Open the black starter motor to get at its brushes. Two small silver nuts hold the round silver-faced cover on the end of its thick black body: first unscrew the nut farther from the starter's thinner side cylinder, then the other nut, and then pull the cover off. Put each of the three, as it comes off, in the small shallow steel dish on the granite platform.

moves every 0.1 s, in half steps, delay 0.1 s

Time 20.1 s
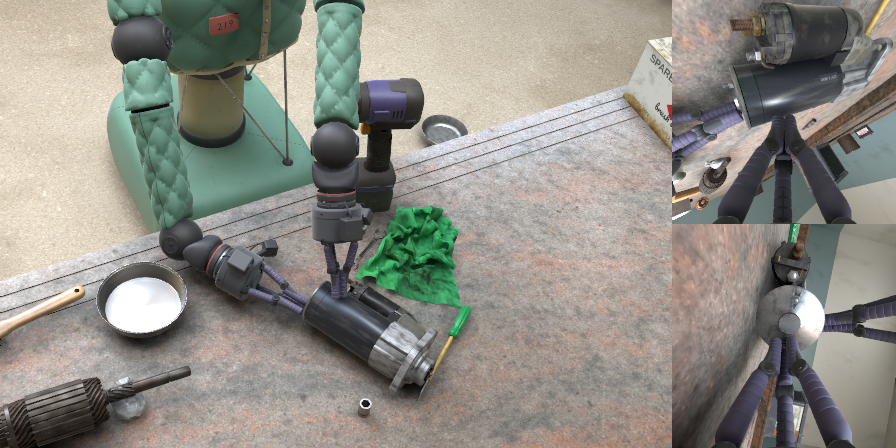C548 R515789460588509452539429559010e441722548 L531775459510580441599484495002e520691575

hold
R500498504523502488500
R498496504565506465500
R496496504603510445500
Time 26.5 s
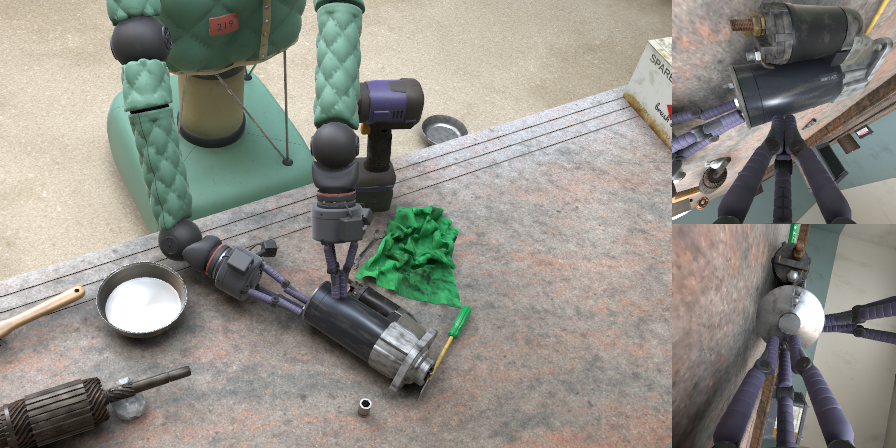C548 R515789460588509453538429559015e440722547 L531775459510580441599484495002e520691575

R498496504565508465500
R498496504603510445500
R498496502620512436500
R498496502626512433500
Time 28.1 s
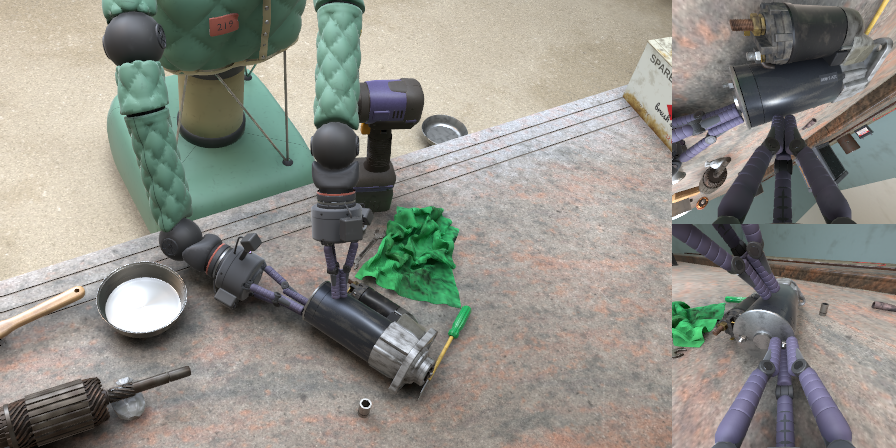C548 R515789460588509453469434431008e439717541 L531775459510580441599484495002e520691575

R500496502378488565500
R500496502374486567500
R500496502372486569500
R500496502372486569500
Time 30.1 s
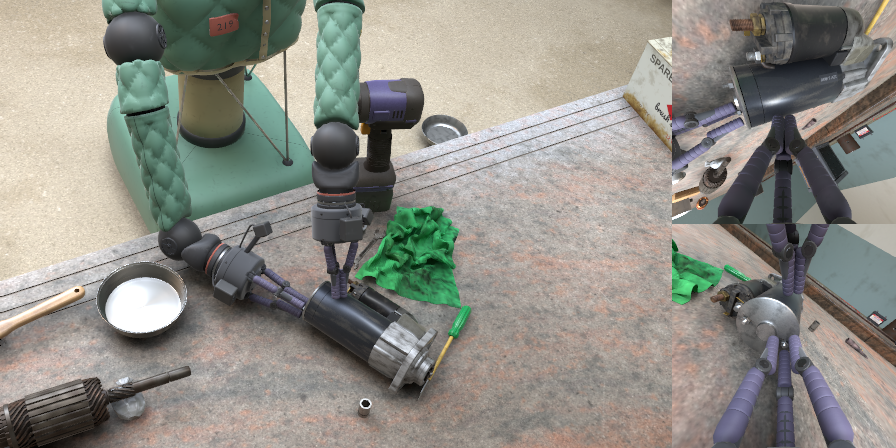C548 R515789460588509453475424440015e439717541 L531775459510580441599484495002e520691575

R504496502563506467500
hold
hold
R500496500
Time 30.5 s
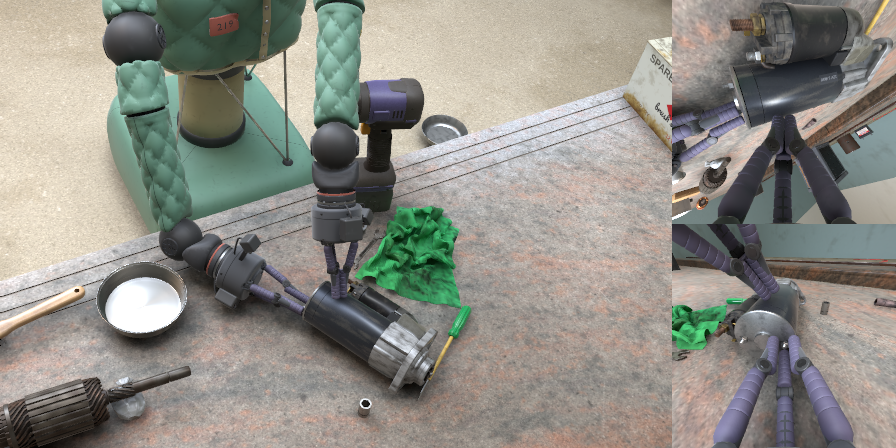C548 R515789460588509453464447423010e439717541 L531775459510580441599484495002e520691575

hold
hold
hold
R500496502475498513500
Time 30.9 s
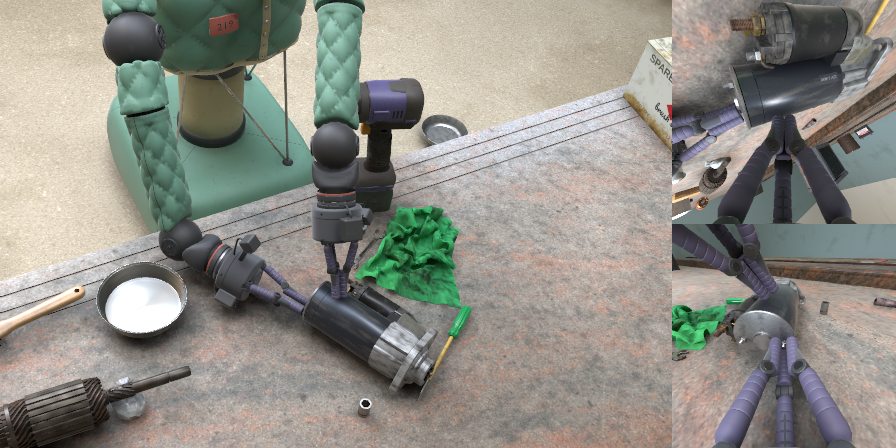C548 R515789460588509453464447423008e439717541 L531775459510580441599484495002e520691575

R500496502435494535500
R500496502397490555500
R500496502378488565500
R500496504372486567500
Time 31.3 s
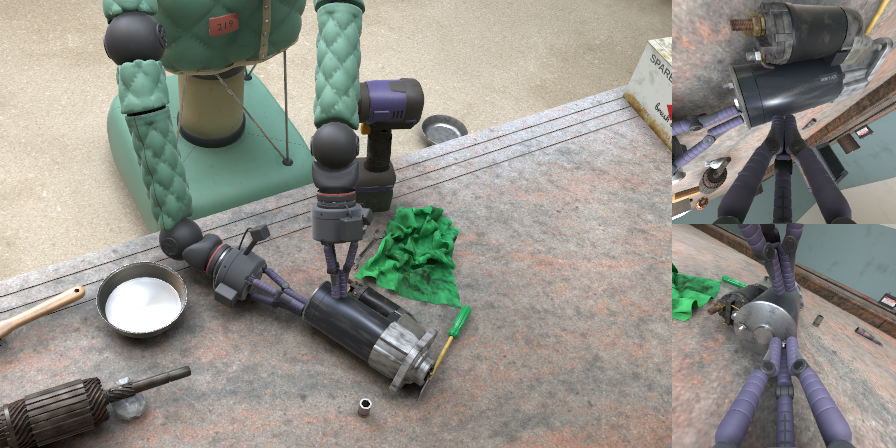C548 R515789460588509452487409460008e439718542 L531775459510580441599484495002e520691575

R500496502372486569500
R500496502372486569500
R500496504372486567500
R500496504395488555510e504518518
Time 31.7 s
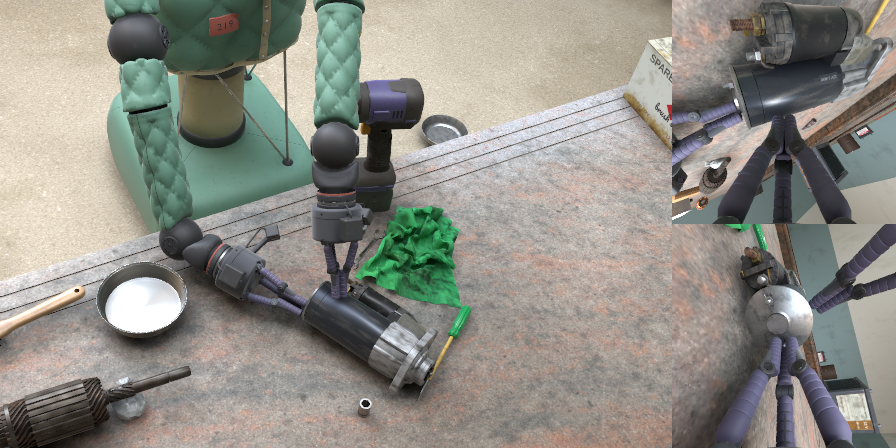C548 R515789460588509453528411536008e440721546 L531775459510580441599484495002e520691575

R500496504437494533507
hold
hold
R500496502500498500500
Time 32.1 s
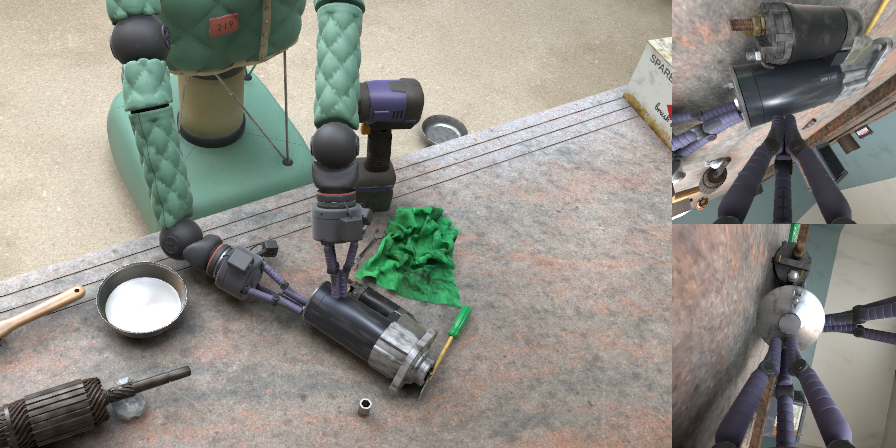C548 R515789460587509452539429559015e440722547 L531775459510580441599484495002e520691575

hold
R498496500523502488500
R498496504565506465500
R498496504603510445500
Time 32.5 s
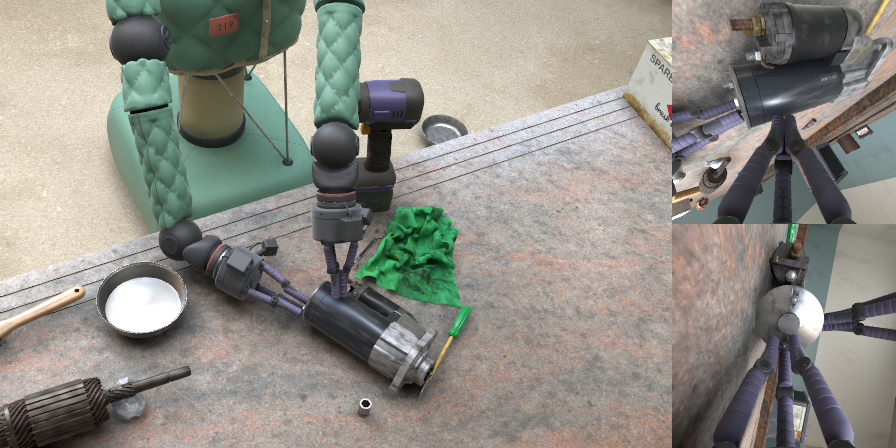C548 R515789460588509453534419548015e440721546 L531775459510580441599484495002e520691575

R498496502622512435500
R500496502628512433500
R500498502628512433500
R502496502628512431500
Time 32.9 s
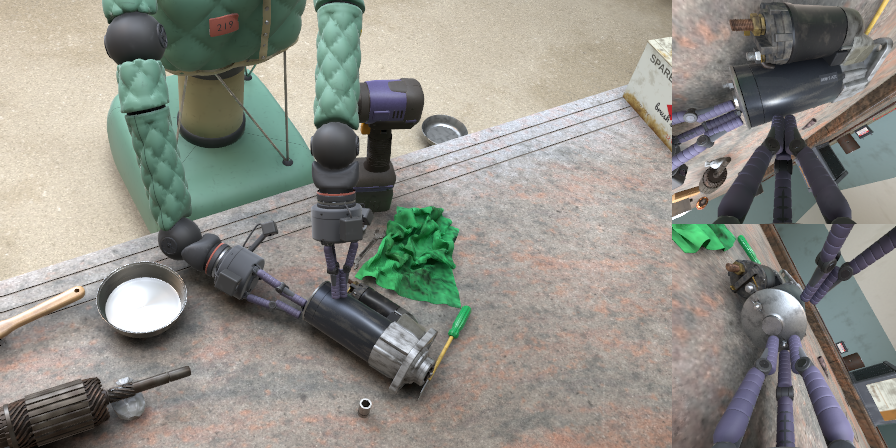C548 R515789460588509453496404474015e439718542 L531775459510580441599484495002e520691575

R502498502628512431500
R504496500605510445485
R502496500563506467500
R502496502
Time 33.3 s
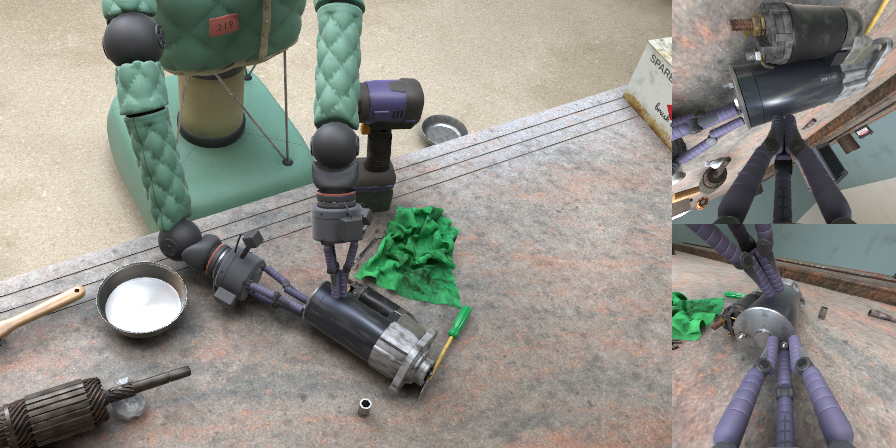C548 R515789460588509453465445424015e439717540 L531775459510580441599484495002e520691575

hold
hold
hold
hold
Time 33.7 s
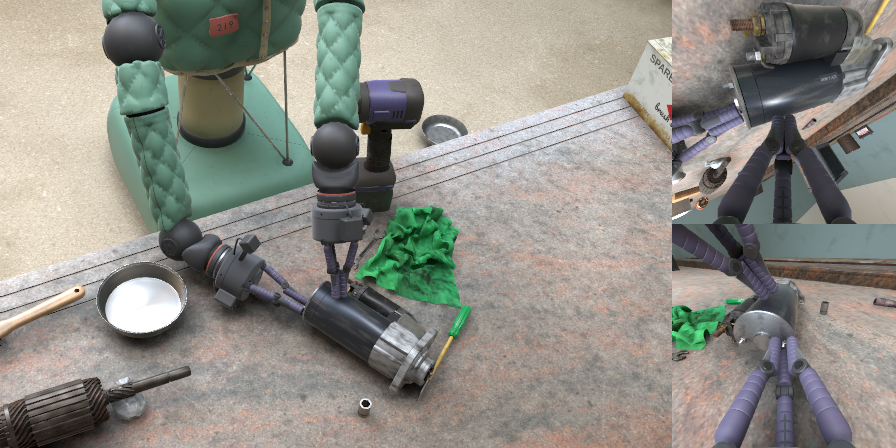C548 R515789460588509453464447423009e439717540 L531775459510580441599484495002e520691575

hold
R500496502475498513500
R500496502435494535500
R500496502397490555500
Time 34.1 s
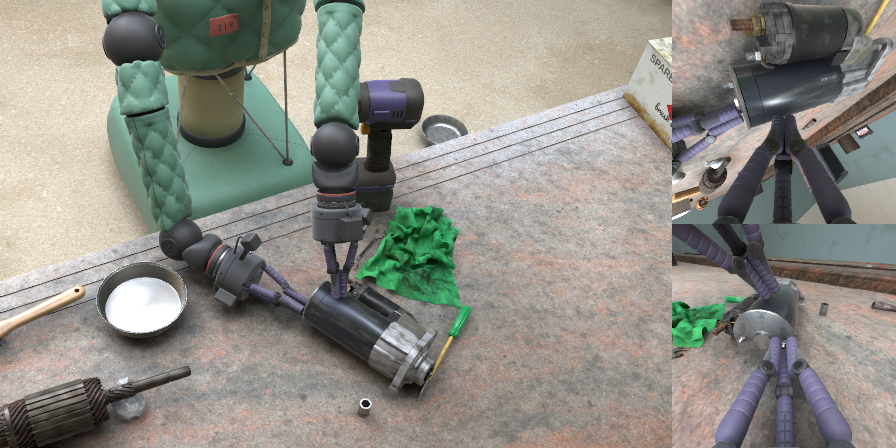C548 R515789460588509453469434431008e439717541 L531775459510580441599484495002e520691575

R500496502378488565500
R500496502372486567500
R500496502372486569500
R500496502372486569500
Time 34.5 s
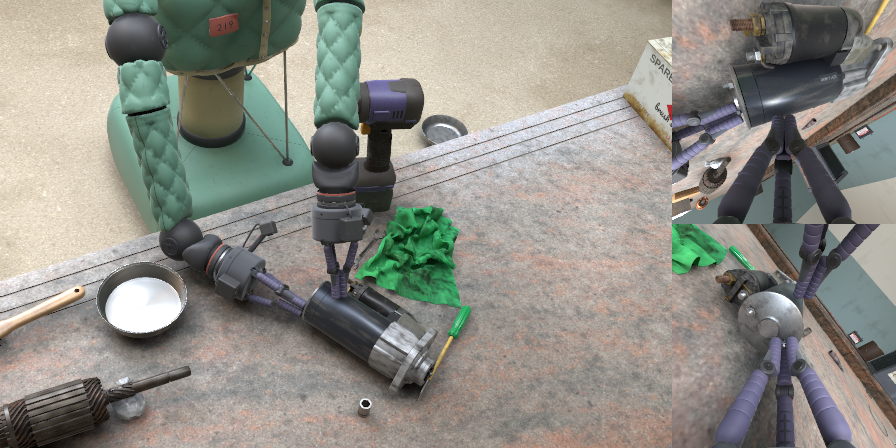C548 R515789460588509453508400497008e439719543 L531775459510580441599484495002e520691575

R500496502372488569500
R500496502395488555510
R500496502437492533507
R500496502475496513500
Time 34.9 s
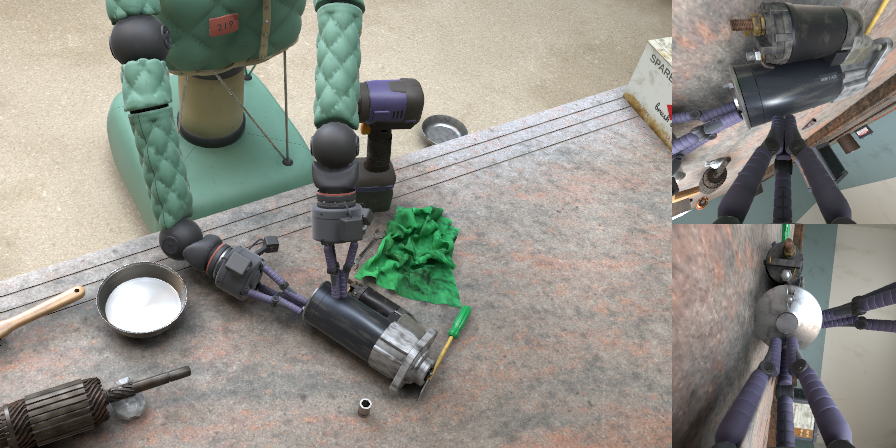C548 R515789460588509453538427557008e440722547 L531775459510580441599484495002e520691575

hold
hold
hold
R500496504525502487500
R498496504565506465500
